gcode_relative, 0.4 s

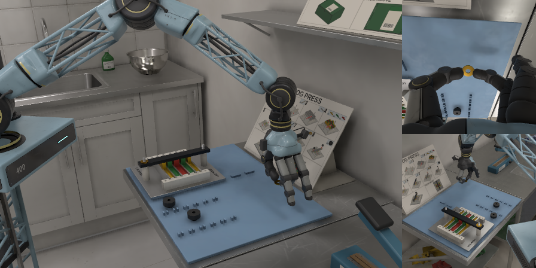R 833 233 880, 0 0 -100, 62 -78 0, 18, tips 0 -23 158, 30 100 174, 0 18 160, -30 101 173. Camera 896 -881 1489, -24 90 -37, 97 24 -4

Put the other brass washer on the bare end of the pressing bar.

G91 G1 X-52.5 Y34.4 Z33.0 A0.0 B0.0 C0.0 S3.3
